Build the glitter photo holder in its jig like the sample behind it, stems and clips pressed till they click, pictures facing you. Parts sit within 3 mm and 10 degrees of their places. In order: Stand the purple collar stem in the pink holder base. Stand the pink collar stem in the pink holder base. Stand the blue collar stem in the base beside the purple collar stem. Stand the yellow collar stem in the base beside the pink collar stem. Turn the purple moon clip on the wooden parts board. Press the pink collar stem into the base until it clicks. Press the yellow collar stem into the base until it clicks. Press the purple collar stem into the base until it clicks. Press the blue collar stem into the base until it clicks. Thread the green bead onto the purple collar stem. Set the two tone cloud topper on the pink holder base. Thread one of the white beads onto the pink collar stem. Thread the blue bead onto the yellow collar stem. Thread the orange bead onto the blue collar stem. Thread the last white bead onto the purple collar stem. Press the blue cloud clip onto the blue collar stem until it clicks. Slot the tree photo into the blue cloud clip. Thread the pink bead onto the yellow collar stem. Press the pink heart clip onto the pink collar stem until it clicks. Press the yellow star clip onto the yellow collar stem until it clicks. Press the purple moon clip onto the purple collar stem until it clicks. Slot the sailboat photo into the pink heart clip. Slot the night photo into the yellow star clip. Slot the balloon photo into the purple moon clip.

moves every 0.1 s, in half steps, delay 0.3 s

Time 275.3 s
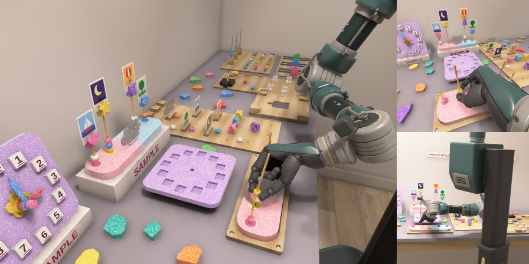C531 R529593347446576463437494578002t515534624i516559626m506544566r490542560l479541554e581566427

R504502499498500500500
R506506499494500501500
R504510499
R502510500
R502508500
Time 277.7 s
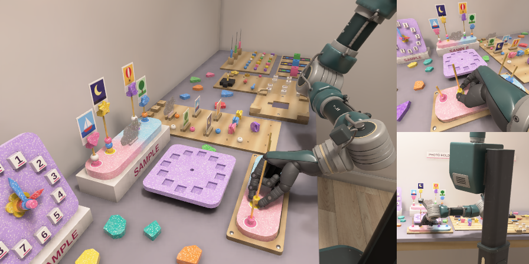C531 R529598347446574461437495578002t515534625i516559626m506544567r490541560l479541554e582567428

Rt501500500i500499500
Rt500499500i500501500
Rt500498500i500501500
Rt500498500i500502500
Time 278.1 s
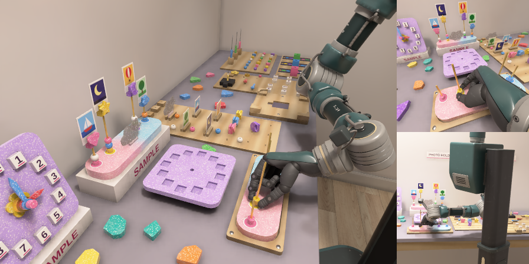C531 R529598347446574461437495578002t515534625i516559626m506544567r490541560l479541554e582567428

Rt500497500i500503500
Rt500494500i499507500m500500502r500500502l500500502
Rm500500505r500498503l500498503
Rm500500505r500499504
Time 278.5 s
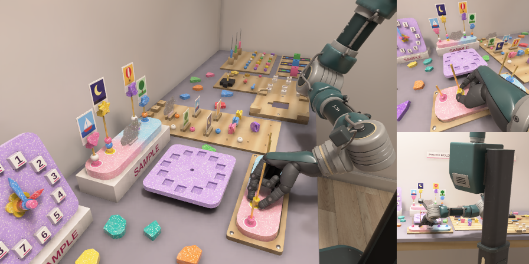C531 R529598347446574461437495578005t515532625i516560626m506544567r490541560l479541554e582567428

Rm500500505r500499503l501499503
Rm500500502
Rm500500502r500500502
Rl500500501
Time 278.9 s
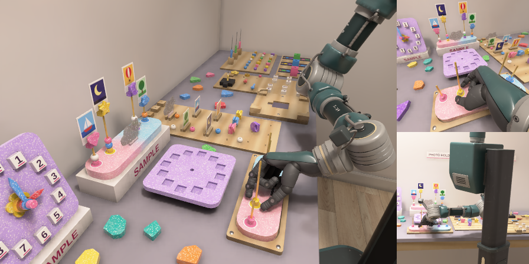C531 R529598347446574461437495578014t515526625i515567626m506543571r490540563l478539557e582567428

hold
hold
hold
hold
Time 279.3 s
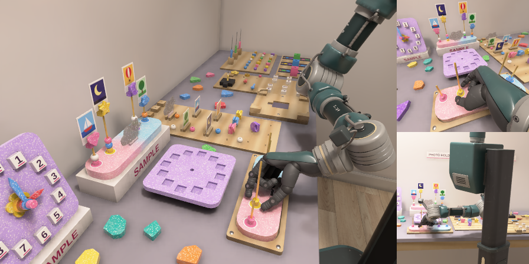C531 R529598347446574461437495578015t515526625i515568626m506543574r490540566l479539559e582567428

hold
hold
hold
hold
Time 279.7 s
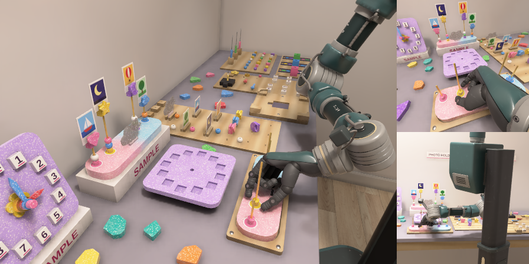C531 R529598347446574461437495578015t515526625i515568626m506543574r490540566l478539559e582567428

hold
hold
hold
R511490502500500498500t500496500i500504500
R521480506501500496500t500492500i500507500
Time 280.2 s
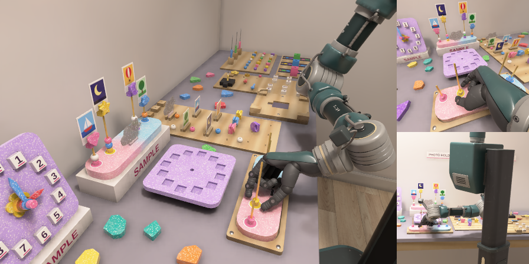C531 R529598347446574461437495578015t515526625i515568626m506543574r490540566l478539559e582567428

R538474518505500493500e530510509
R552474527506502491500e559518514
R570474542508502488500t500499500e587522519
R579474555512502486500e604520524
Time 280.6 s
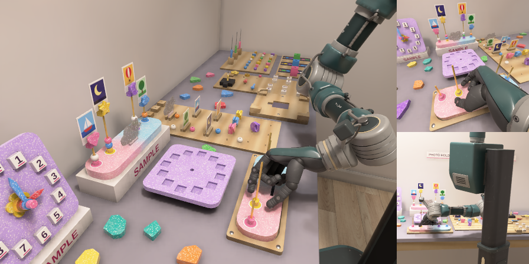C531 R532596348448576461437496578022t515521625i515573626m506543574r490540566l478539559e583567428

R579478567512502486500e613512531
R572480575512502486500e618502534
R562482585511502484500e616492538
R552484590511502484500e614482539
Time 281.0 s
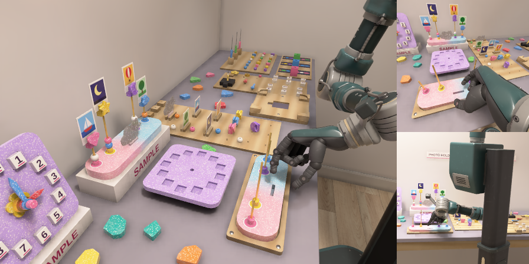C531 R546591358455583467438497578026t515518625i515575626m506543574r490540566l478539559e599571432

R537488595511502484500e609474540
R524490599512502486500e599470533
R506494603512502486500e570470539
R492496605511504484500e527472550
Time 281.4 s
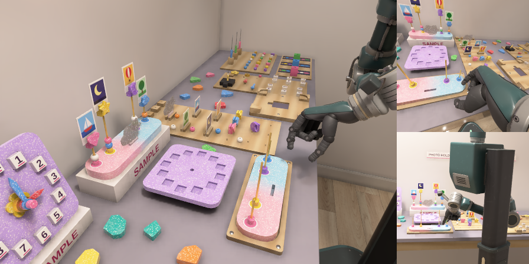C531 R559587377465590474438499579026t515518625i515575626m506543574r490540566l478539559e624570440

R475500602511504484500e490476559
R462502598513502483500e474480557
R451506592513502483500e464486549
R446508585511502484500e458490540
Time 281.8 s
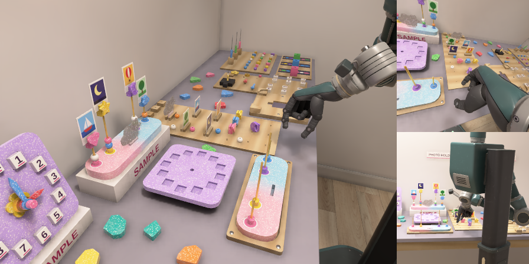C531 R560587400476595482439500580026t515518625i515575626m506543574r490540566l478539559e638563450

R449510568510502486500e460494529
R456512552506502489500e465496520
R468514536505502493500e474498515
R476514525505502495500e481498509
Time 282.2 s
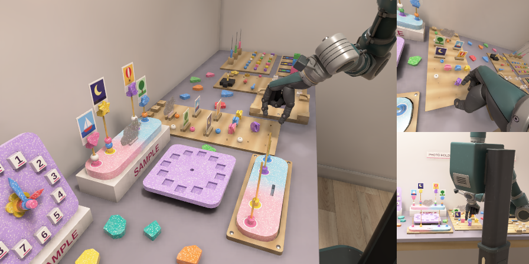C531 R550588419487599490440501580026t515518625i515575626m506543574r490540566l478539559e631560460

R484512513
R491512508502500498500
hold
hold
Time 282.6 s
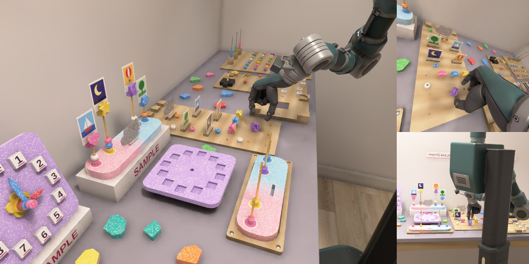C531 R543591427493599493441501581026t515518625i515575626m506543574r490540566l478539559e625560463

hold
R502500498
hold
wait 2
R500512498
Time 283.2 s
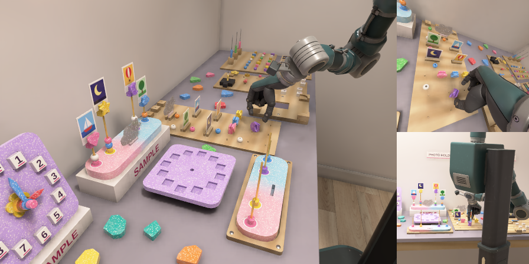C531 R543593428493600493441502581026t515518625i515575626m506543574r490540566l478539559e624559463

R500526498500498502500
R500536498
R500536498
R500526498
R502516498
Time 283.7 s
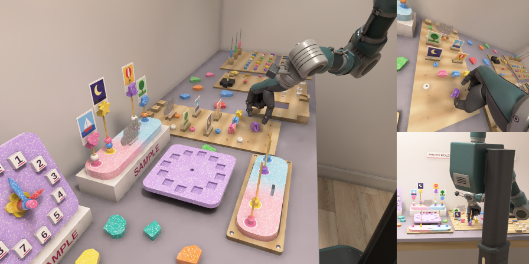C531 R542596428493600493441501580026t515518625i515575626m506543574r490540566l478539559e625559463

hold
hold
hold
Rt500506500i500493500
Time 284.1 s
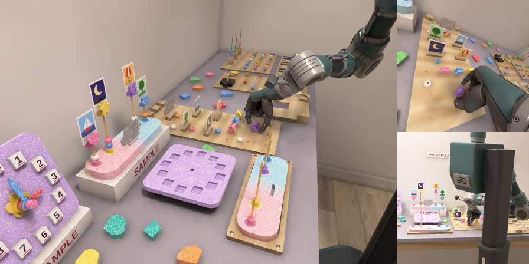C531 R542601428493599493440501580026t515518625i515575626m506543574r490540566l478539559e627559462

hold
Rt500506500i500493500
Rt500505500i500493500
Rt499505500i500493500
Rt500505500i501493500
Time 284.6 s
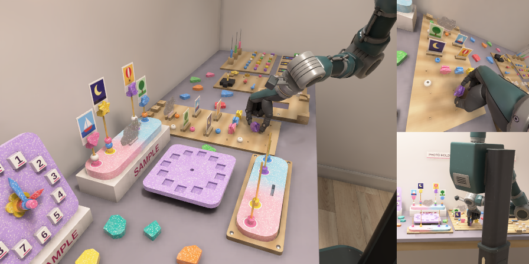C531 R542602428493599493440501580019t515523625i515570626m506543574r490540566l478539559e627559462

Rt500505500i501493500
Rt501503499i501495499
Rt501508498i501491497m500500498r500500498l500501499
Rt501513496i502487495m500500497r500500497l501500497
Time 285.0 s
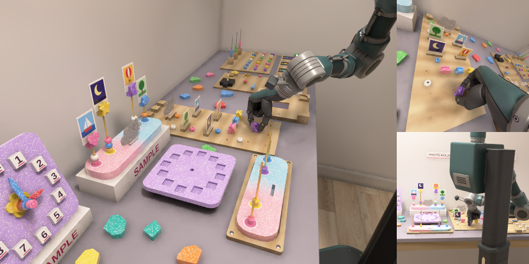C531 R542602428493599493440501580011t515528625i515563626m506543574r490540566l478539559e627559462

Rt501514496i502487495m500500497l501501497
Rt501515496i502486496m500500497r500500497
Rm500500497r500500497l501501498
Ri502486495m500500497l500500498
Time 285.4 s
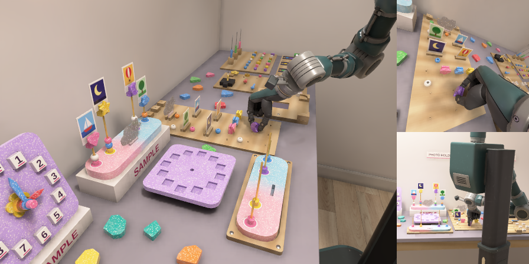C531 R542602428493599493440501580009t515528625i516560626m506543572r490540564l478539558e627559462

Rm500500497r500500497l500500498
R500496498
R500490498m500500497r500501497l500501498
R502478500
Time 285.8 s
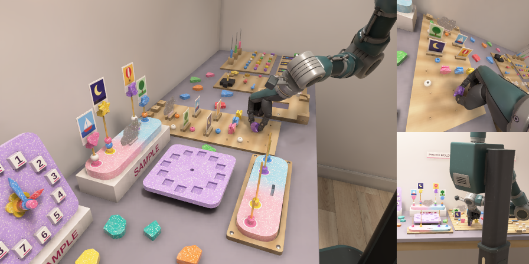C531 R542602428492599493440501580008t515529624i515560626m507544569r490540561l479540555e627559462

R502466500m500500497r500501498l500501498e490496510
R502468498502492500500
R499478496502480500500
R501488496500470500500i502487496m500501499r500501499l500501499
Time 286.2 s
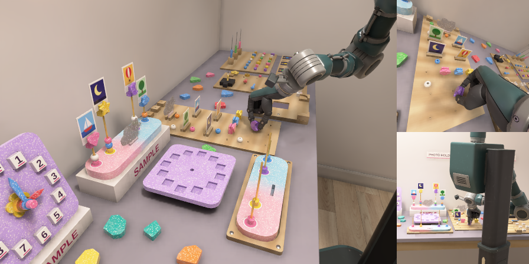C531 R542600428492599493440501580008t515529625i516560626m507544566r490541558l478540553e627559462

R503492495500466500500
R503494493500464500500
R501496492500462500500
R501498492500462500500e495452552
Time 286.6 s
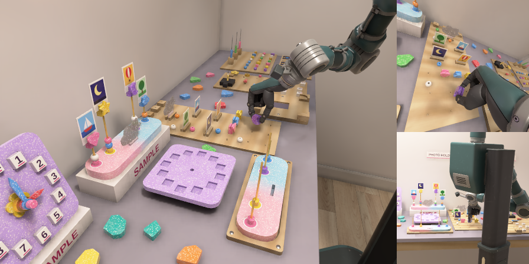C531 R542595427493600493433501574008t515529625i516560626m507544564r490541557l478541552e625556468

R501498492500462500500e491450550
R501500492500462500500e490450548
R501500492498462500500e490450544
R501500492498464502500e485446543
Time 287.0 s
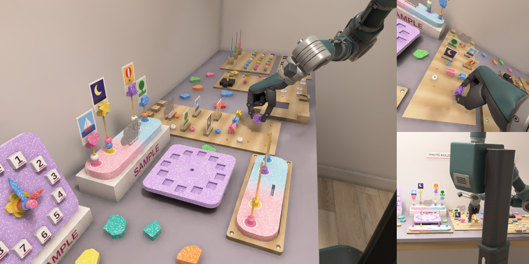C531 R543594426495600491414501551009t515529625i515561626m507545563r490542556l478542551e625548477

R503500491500464502500e481446540
R503502491500462500500e478444538
R501502492500462500500e474444535
R501502492500462500500
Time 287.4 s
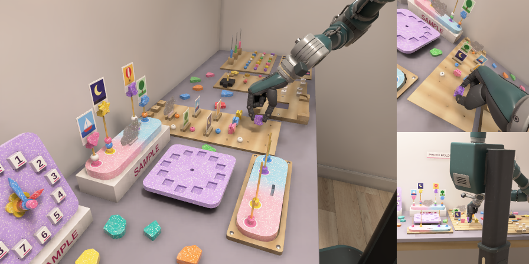C531 R543594425497599490404500526009t515529625i515561626m507545563r490542556l478542551e623538486

R501502492500462500500
R501502492500464500500
R501502492500464500500
R501502492500462500500
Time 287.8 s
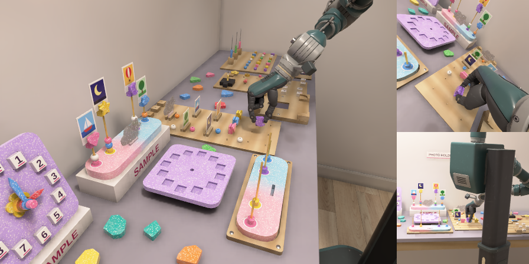C531 R543594424500599490400500499009t515529625i515561626m507545563r490542556l478542551e617527494

R501504492500462500500
R501504492498462500500
R501504492498462500500
R501504492500464500500
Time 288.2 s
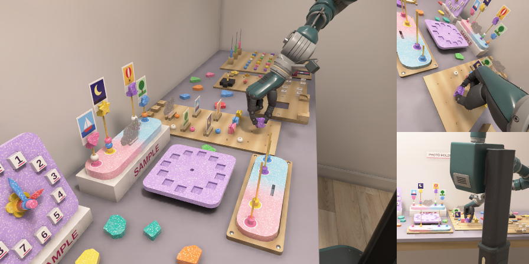C531 R543595423503600490404500472009t515529625i515561626m507545563r490542556l478542551e609516498

R501504494500464500500
R503506495500464500500
R501508496500464500500
R501506496500468500500
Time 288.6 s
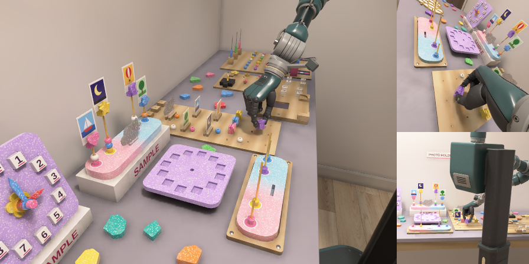C531 R543596421505599491415499447009t515529625i515561626m507545563r490542556l478542551e599507500

R501504496500472502500
R504504497500478500500
R504504497500484500500
R504502497500488500500
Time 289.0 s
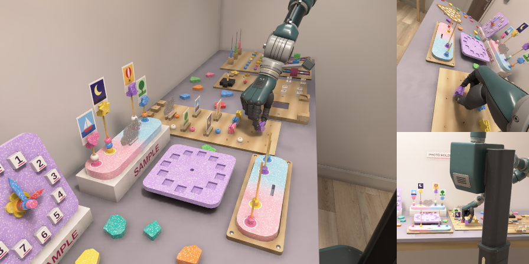C531 R543597420507599492431499427009t515529625i515561626m507545563r490542556l478542551e593503499

R504502497500492500500
R504500497500496500500t502515496r499501500
R504500497500498500500
hold
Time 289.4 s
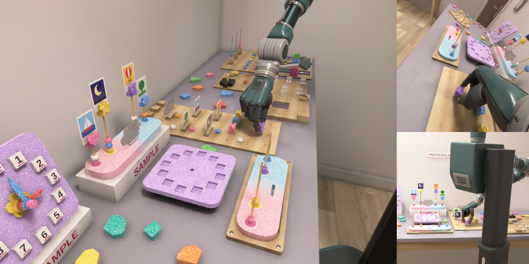C531 R543598420507599493441499419009t515529625i515561626m507545563r490542556l478542551e591503499

hold
hold
hold
hold
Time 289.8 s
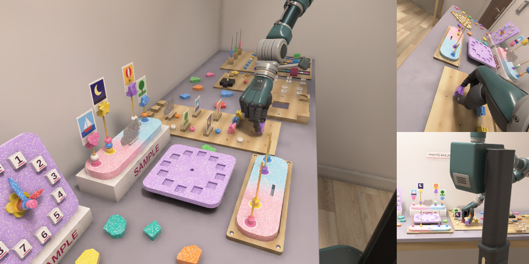C531 R543599420508599493443499418008t515529625i515561626m507545563r489543556l478542551e591503499

R505498495
hold
hold
hold
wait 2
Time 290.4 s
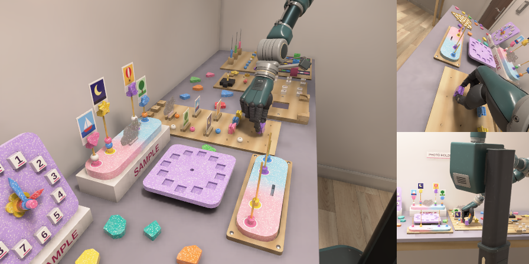C531 R543598420508599493443499418008t515529625i515561626m507545563r489543556l478542551e591503499

hold
R502500500500500498500
R502502500497502496500
R502502502495502493500
R502502502492502491500
R500502502493502493500
R502502500495502495500
